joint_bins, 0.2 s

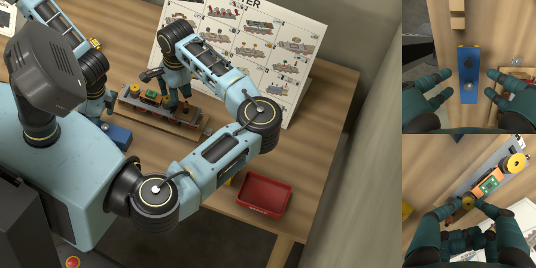R joints 90 22 -95 93 89 -85 13, 463 -37 92, 0 0 -100, 53 85 0, 18, tips 19 -18 131, 19 16 132, -19 -19 81, -19 12 105. L joints 119 28 -128 134 -86 56 106, 304 89 62, 0 0 -100, 98 17 0, 54, tips 19 35 118, 19 -35 118, -19 -35 118, -19 35 118. Torso joints 676. Base. Camera -388 -540 1459, 48 24 -84, 52 -85 6

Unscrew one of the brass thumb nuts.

127 123 129 124 127 128 43 6 128 128 128 128 128 128 128 128 128 128 128 128 127 127 127 128 127 127 129 123 128 128 128 128 128 128 128 128 128 128 128 128 129 128 128 128
